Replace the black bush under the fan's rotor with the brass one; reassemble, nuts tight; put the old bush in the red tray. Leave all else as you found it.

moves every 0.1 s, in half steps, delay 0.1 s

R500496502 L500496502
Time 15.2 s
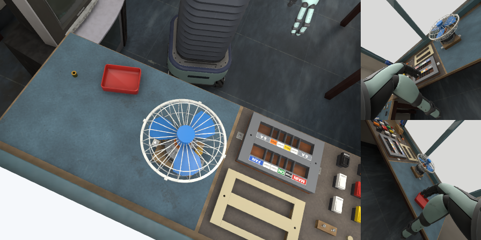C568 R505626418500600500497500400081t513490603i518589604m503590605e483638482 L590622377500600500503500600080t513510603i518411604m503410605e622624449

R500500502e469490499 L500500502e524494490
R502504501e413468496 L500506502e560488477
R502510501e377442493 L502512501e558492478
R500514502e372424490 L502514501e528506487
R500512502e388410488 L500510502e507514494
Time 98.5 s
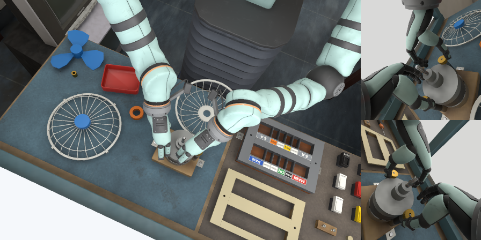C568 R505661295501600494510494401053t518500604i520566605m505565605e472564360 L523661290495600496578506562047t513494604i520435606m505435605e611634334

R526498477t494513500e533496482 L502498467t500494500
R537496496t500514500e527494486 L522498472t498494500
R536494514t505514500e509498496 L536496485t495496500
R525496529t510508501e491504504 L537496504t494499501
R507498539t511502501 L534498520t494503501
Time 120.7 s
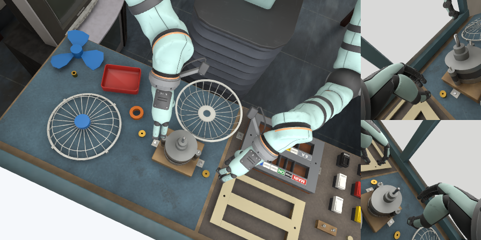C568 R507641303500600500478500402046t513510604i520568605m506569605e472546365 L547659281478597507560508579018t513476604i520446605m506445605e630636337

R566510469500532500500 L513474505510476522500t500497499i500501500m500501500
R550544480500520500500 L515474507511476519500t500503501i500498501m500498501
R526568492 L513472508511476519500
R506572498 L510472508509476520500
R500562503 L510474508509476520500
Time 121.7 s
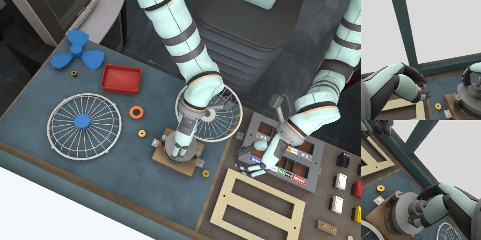C568 R519661296500600500461500408039t513514605i520565605m505566605e491562352 L554645283438578505514505599017t513475605i520446606m505445605e631645352

Rt500504500i500495500m500495500 L509478506509480516500
Rt500504500i500495500 L505488504506488508500
R500496503500502500500t500501500i500495500m500496500
Rt500499500i500495500m500496500
Ri500499500m500496500
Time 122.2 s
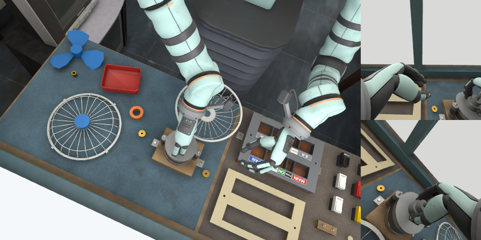C568 R519661296500600500461500408030t513517605i520559606m505560605e491563352 L555641284430572502502500600017t513475605i520446606m505445605e629647357

R500498503m500495500 L500496503
Rt500507499i500496499m500499500
R498498504t501518496i499491498m500495498
R499498506t502527492i498487496m499490496
Rt501521494i498490497m499491496
Rt501518495
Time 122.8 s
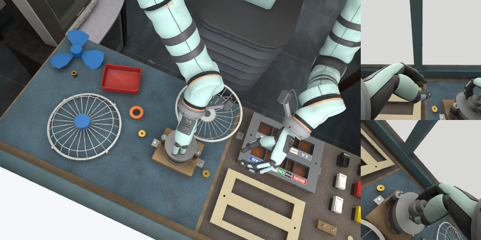C568 R519661297500600500460500408025t513519604i520557605m505558605e491563352 L555641284431572502502500600017t513475605i520446606m505445605e629647357

Rm500492497
hold
R498488504
R498472504
R500452503t501520494i499488496m500490496
R500432503t500518495i499489497m500491497
R500418503i499490497m500492497
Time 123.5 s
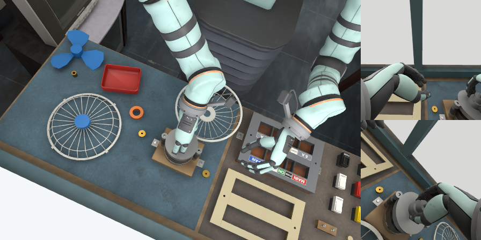C568 R519656297500600500460500408026t513519604i520557605m505558605e490558353 L555641284431572502502500600017t513475605i520446606m505445605e629647357

R500414503t501519495i499490497m500491497e497434519
R483426497t502522493i498488496m500490496e492446520
R457444484t502524492i498487496m500489495e476466522
R429464469t503525491m500488495
R410482463i498487496
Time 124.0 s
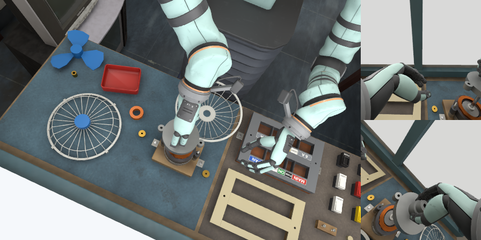C568 R515637295500600500460500408025t512519604i520556605m505558605e486544358 L555641284430572502502500600017t513475605i520446606m505445605e628647356

R402500461
R404516460
R416540464
R435568473e489568488
R448586478e492588486
